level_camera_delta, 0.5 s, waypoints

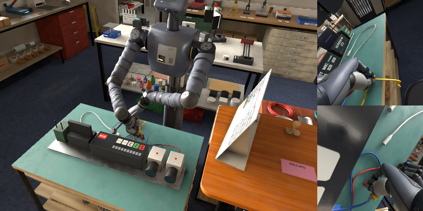R -74 950 932, 78 61 -16, -42 69 58, 0, tips 9 41 124, 19 40 122, 6 63 131, -10 43 56, -22 42 50. L -123 964 1103, 6 100 5, 97 -7 23, 0, tips 15 -40 125, 23 -48 125, 5 -49 125, -10 -43 56, -22 -42 51. Base. Camera 979, 2 60 80, 100 -4 0

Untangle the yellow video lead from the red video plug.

R500500500500500500522t504486500i499520503m500510495r500498504l501499503 L500500499t502477491i497510496m501507495r500500500l500500500 B500500500
